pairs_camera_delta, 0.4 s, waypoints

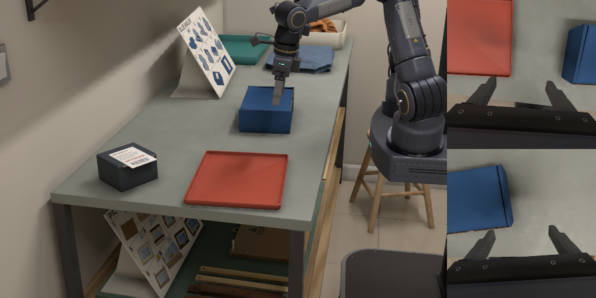R 236 -323 2034, -12 90 42, 19 -39 90, 95. L 153 -151 1649, -11 90 43, 19 -40 89, 88. Base. Camera 1540, -2 -91 -40

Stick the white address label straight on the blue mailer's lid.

R: position x=+0 y=+0 z=+1 rotation rx=+0.0 ry=-0.1 rz=-0.1 | L: position x=+0 y=-1 z=+1 rotation rx=+0.0 ry=+0.1 rz=+0.1 | base forward=-3 left=+22 turn_left=-3.2
